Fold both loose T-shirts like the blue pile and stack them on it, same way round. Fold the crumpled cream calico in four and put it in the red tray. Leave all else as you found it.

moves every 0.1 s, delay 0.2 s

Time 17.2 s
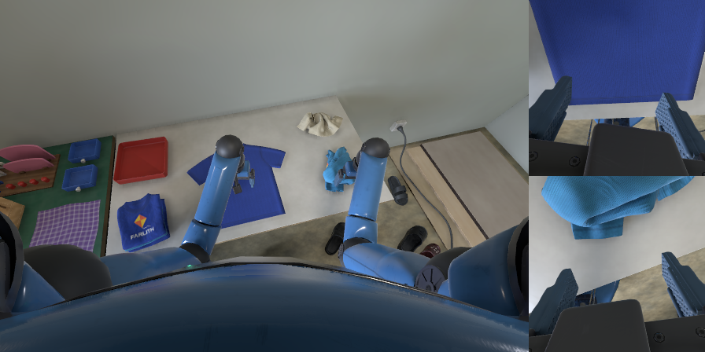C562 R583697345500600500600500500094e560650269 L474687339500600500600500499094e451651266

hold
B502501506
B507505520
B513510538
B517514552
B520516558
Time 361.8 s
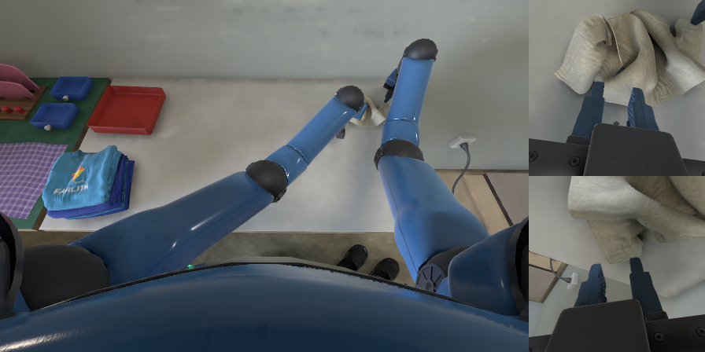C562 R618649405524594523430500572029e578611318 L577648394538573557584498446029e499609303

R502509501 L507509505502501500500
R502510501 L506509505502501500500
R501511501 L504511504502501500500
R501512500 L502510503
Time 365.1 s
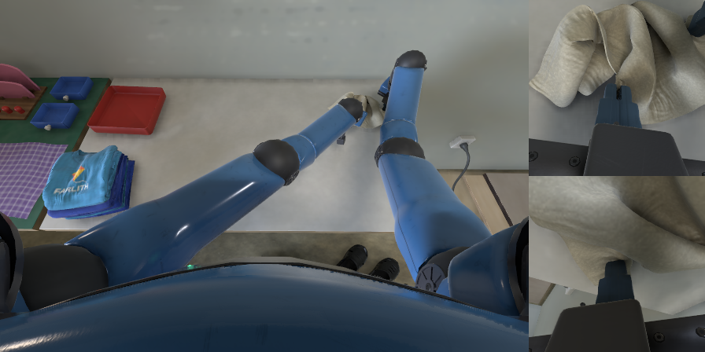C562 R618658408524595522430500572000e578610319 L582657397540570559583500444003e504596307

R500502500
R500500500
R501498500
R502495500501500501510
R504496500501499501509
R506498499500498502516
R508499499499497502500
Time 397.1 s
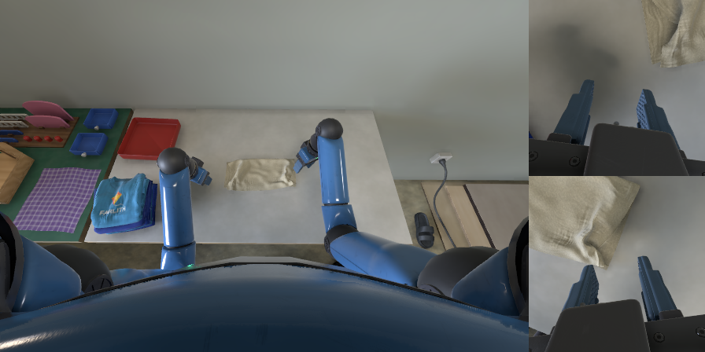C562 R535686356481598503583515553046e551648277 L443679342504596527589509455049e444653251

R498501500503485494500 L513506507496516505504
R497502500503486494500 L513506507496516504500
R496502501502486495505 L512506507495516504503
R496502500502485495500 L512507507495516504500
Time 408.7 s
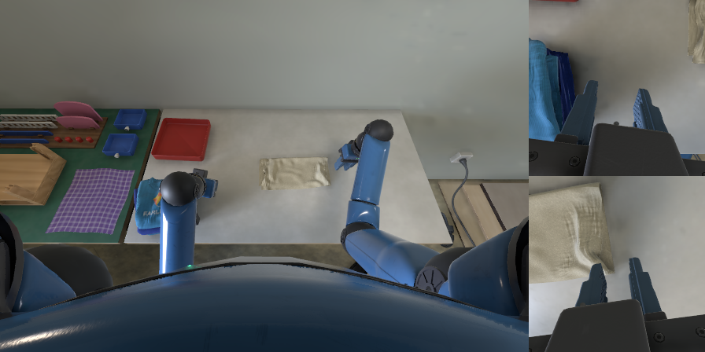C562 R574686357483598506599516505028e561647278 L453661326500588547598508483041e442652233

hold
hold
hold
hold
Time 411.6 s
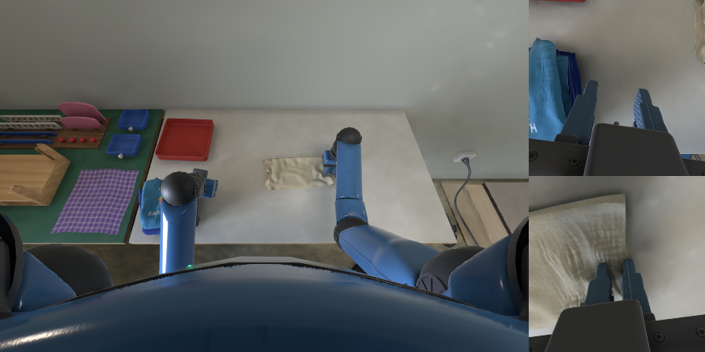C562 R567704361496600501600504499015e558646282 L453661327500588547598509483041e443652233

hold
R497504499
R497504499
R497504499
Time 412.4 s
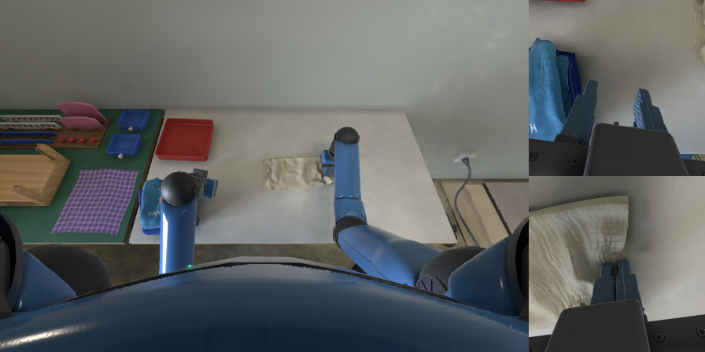C562 R565704361497600500600503499006e557646282 L453661327500588547598509483041e443652233

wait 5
R499504499500500501497
hold
hold
hold
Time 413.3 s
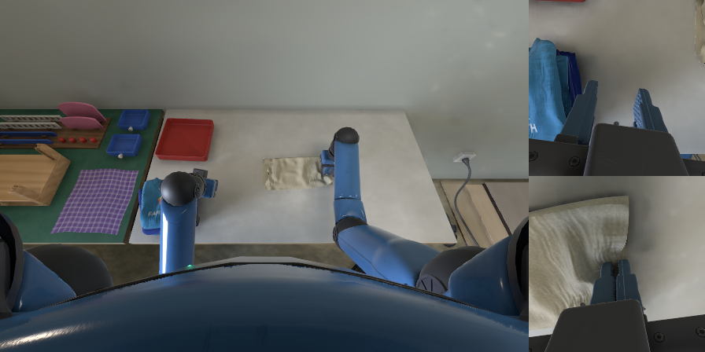C562 R564704361496600501600504499006e557646282 L453661327500588547598509483041e443652233

hold
hold
R499504499499500500497
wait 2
R500504498499500501504
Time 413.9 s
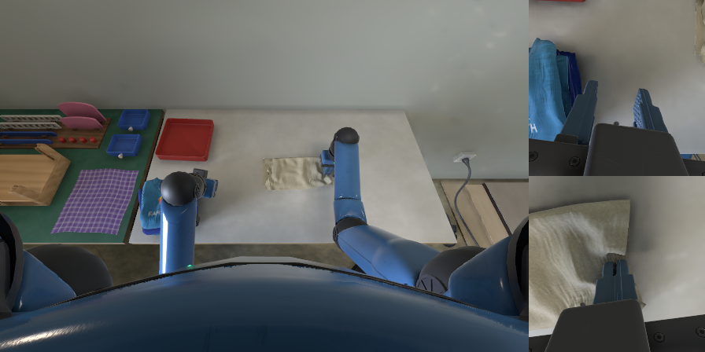C562 R564704362496600501600504499002e557646282 L453661327500588547598509483041e443652233

R499503498
R499499498499500499500
R498493498499500498500
R497485499500499496500
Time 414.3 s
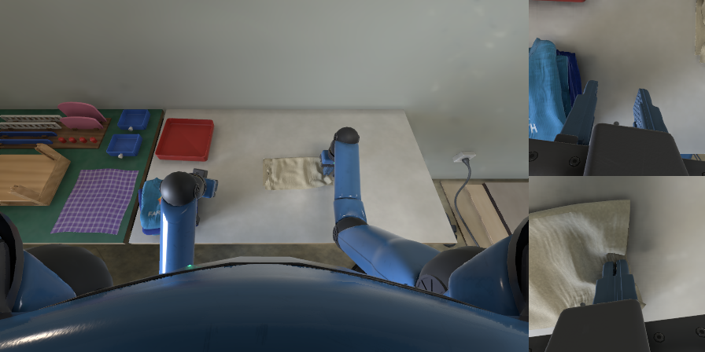C562 R564704361496600500600504499002e557646282 L453661327500588547598509483041e443652233

R495479499500499495500
R492478499500500494500
R490479500500500494500
R488480500501499494500
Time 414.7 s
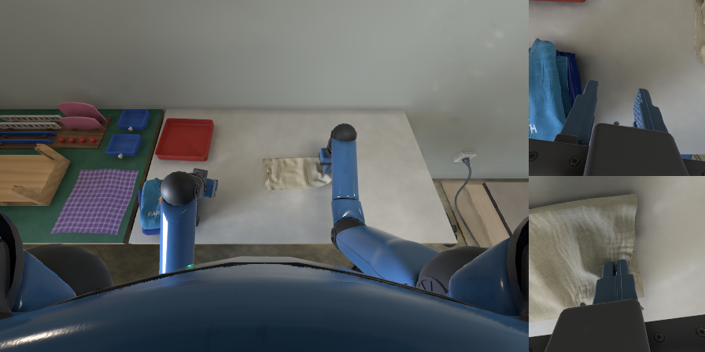C562 R563699360501600500600499500002e555646281 L453661326500588547598509483041e442652233

R486481499502499494500
R484483499502500494500
R483485499501500494500
R482488499501499494500
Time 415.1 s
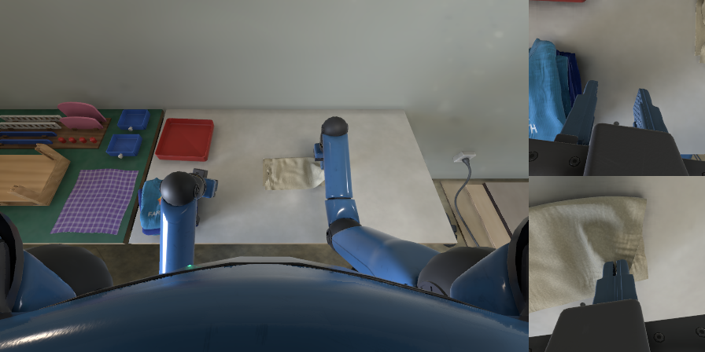C562 R557690360511599502599489500002e552647281 L453661326500588547598509483041e443652233

R482490500501499493500
R481491500501500493500
R480492500502500494500
R478494499502499494500
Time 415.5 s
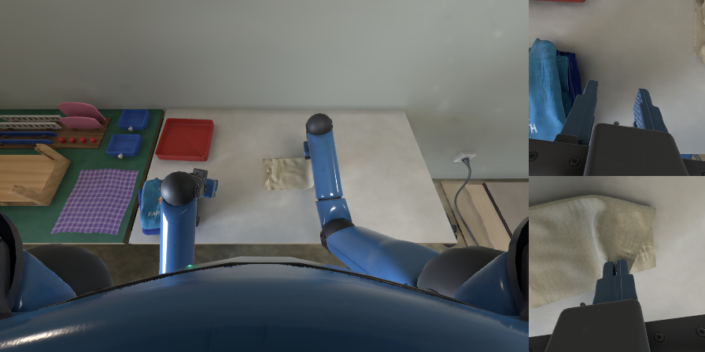C562 R550684360521598504598479501002e548646281 L453661326500588547598509483041e443652233

R478495499501499494500
R482496499501500495500
R487498499501500496500
R493500500
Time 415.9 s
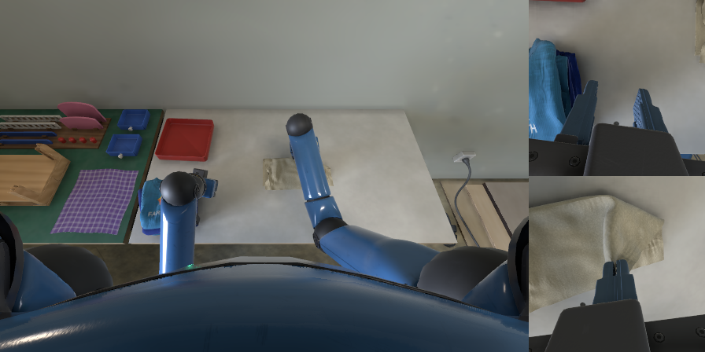C562 R540681360530595506595470501002e543646282 L453661326500588547598509483041e443652233

R498500500
hold
hold
hold
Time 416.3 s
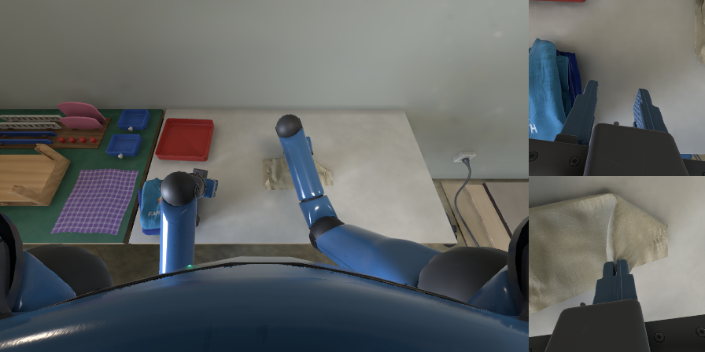C562 R537681360533594507594466501002e541645282 L453661326500588547598509483041e443652233

hold
hold
R495500500500500499500
R489500500501501498500
R483500500502501496500
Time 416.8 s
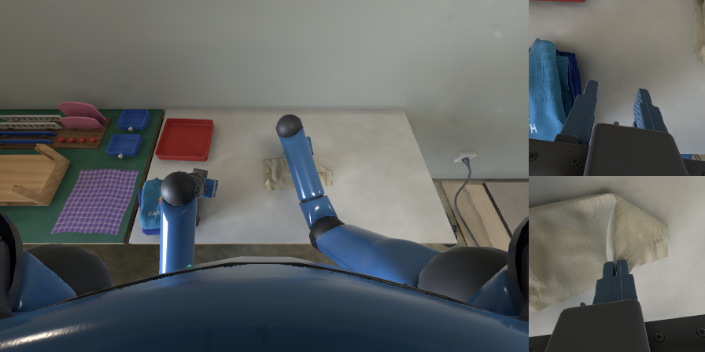C562 R536681360533594507594466501002e541645282 L453661326500588547598509483041e443652233

R479501500502500495500
R478503500502500495500
R479504500502501495500
R479504500501501496500
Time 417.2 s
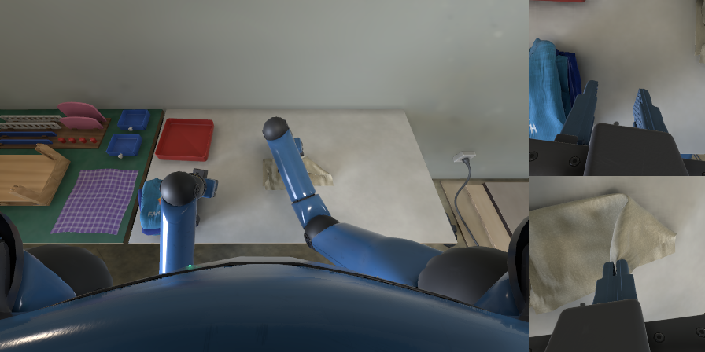C562 R529681360539592509592461499002e537644282 L453661326500588547598509483041e443652233

R480504500501500496500
R481507499502500496500
R480510499502500496500
R481512500502500496500
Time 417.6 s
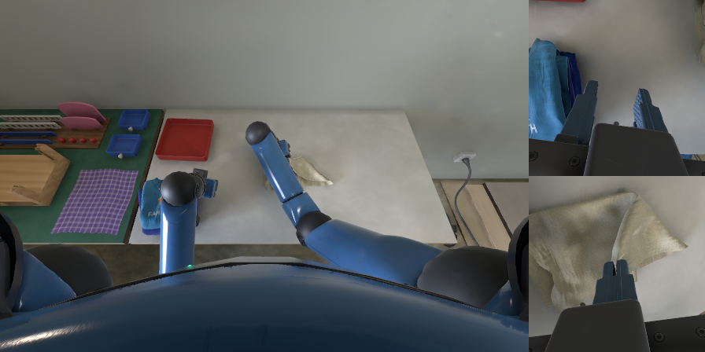C562 R520683360546588511589454498002e532642284 L453661326500588547598509483041e443652233

R482514500502500496500
R483516500502499497500
R485516500501499497500
R487516500501500497500
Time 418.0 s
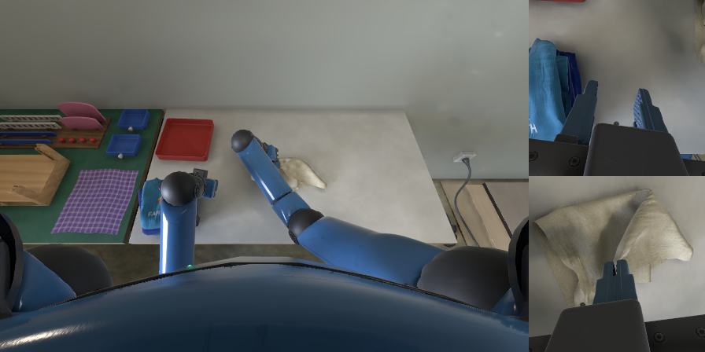C562 R511689360551585513586449496002e527640285 L453661326500588547598509483041e443652233

R488518500
R490515500500500499500
R494511500500500499500
R497505500500500499500
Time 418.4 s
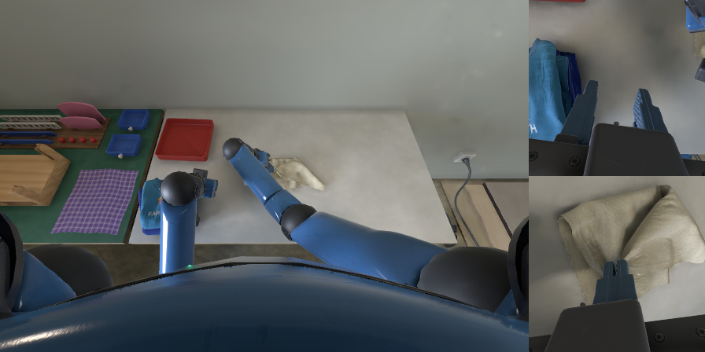C562 R506697360554583514584446496002e522637288 L453661326500588547598509483041e443652233

hold
hold
R500500500
hold
R500500500500500500490
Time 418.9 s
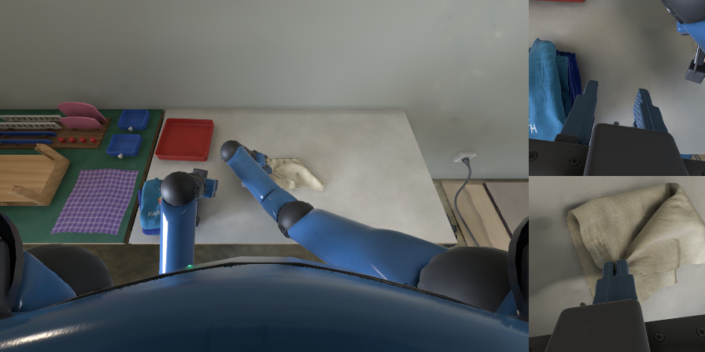C562 R504699360555582514583445496002e519635289 L453661326500588547598509483041e443652233

R499501500500500501500
R499502499500500502500
R499502499499500503500
R498503499499499504510
R497503499499499504508
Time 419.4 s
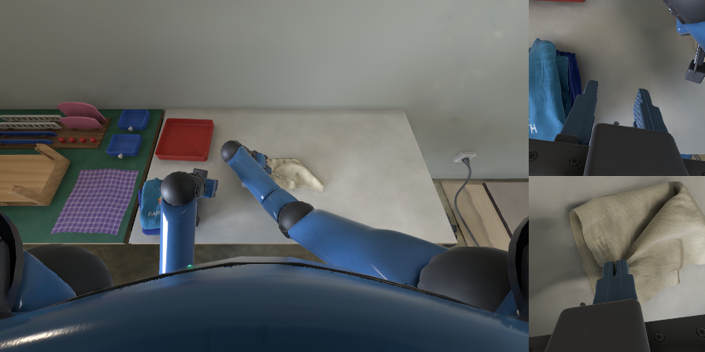C562 R504700360554583514584446496002e520636289 L453661326500588547598509483041e443652233

R498501499499500504516
R498500500499500504500
hold
R500499500500500501500
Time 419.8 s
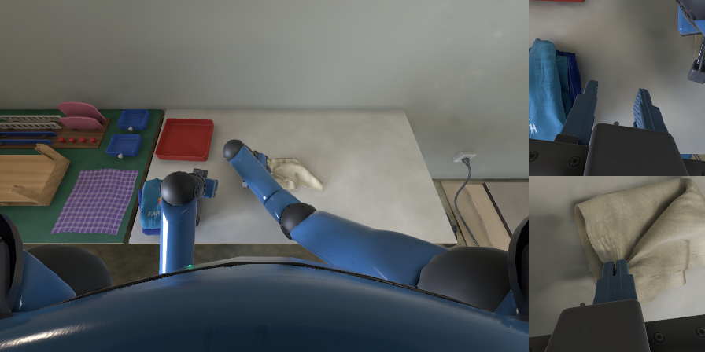C562 R503701359548587513588452498008e521637288 L453661326500588547598509483041e443652233

hold
hold
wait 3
R490500499500499504500
R482498499500498508500
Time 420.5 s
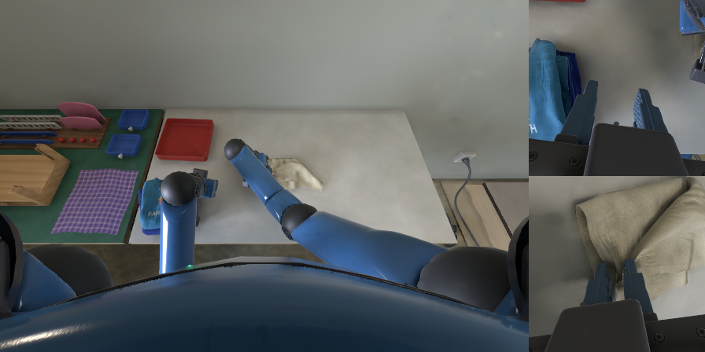C562 R503701359547588513588453498018e522637288 L453661326500588547598509483041e443652233

R484491498500498510500
R490483496500497512500
R496476494500495512500
R501473494500494511503
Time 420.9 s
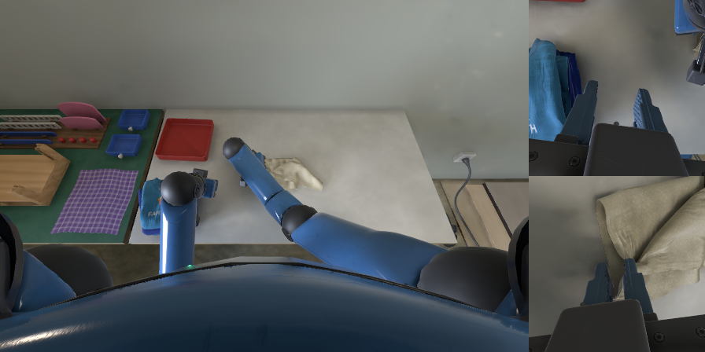C562 R497699359537592514593462500018e523638287 L453661326500588547598509483041e443652233

R508477493499491509500
R514483492498487507505
R520487491498486506500
R526488490498486505503
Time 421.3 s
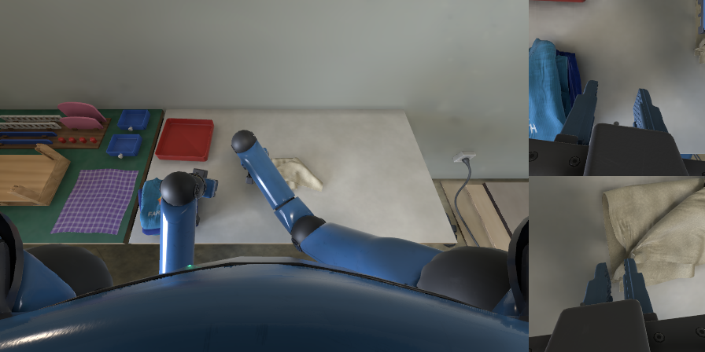C562 R497688356520597516597478510019e529643281 L453661327500588547598509483041e442652233

R530489490497486505500
R533491489497486506500
R534493489498486506500
R534494489498486505504
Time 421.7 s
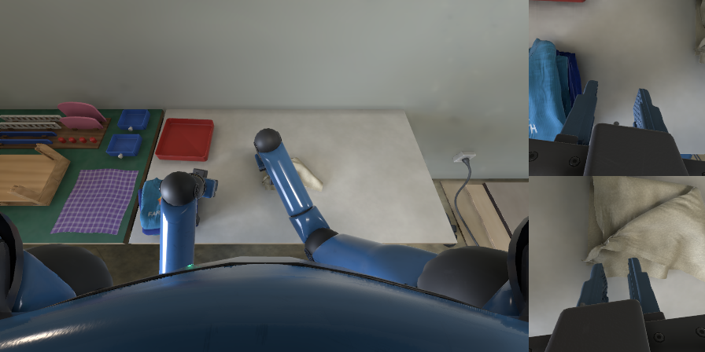C562 R508683352508598516594488531026e538648274 L453661326500588547598509483041e443652233

R531496489498486505500
R529498489498486504500
R527499490499485500500
R526500491502484496500
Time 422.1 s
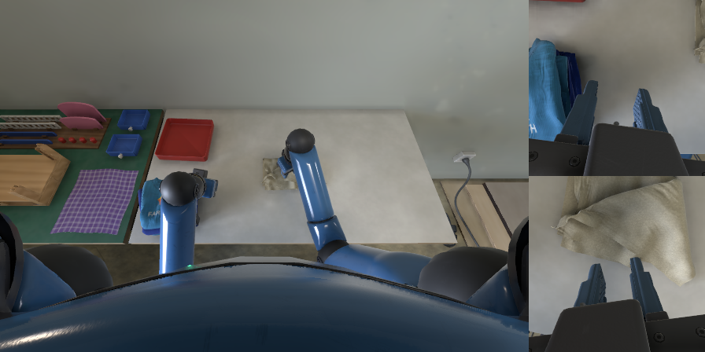C562 R523680347495599514586497551030e546651267 L453661326500588547598509483041e442652233

R525501491503485493500
R525501492503485493500
R524501492503484493500
R524501492502484494500
